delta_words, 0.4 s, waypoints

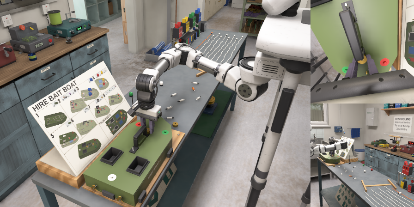R -44 691 861, 1 100 1, -89 0 46, 26. Base. Camera 790, -1 55 84, 100 2 0

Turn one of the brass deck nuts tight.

R right 2 near 1 cw 37 close 2 B500500500
